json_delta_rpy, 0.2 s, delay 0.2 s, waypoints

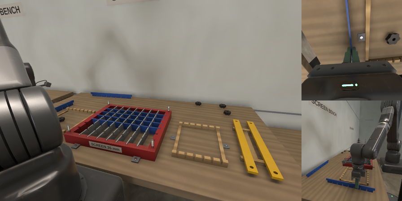R 374 469 23, 0 0 -100, -3 -100 0, 4. Base. Camera -61 -279 345, 88 30 -36, 31 -95 -2

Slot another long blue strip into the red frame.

{"arm": {"position": {"x": -0.1, "y": 0.0, "z": 23.6}, "rotation": {"roll": 0.3, "pitch": 0.2, "yaw": 0.7}, "grip": 0.00}, "base": {"forward": 0.0, "left": -0.2, "turn_left": 0.0}}
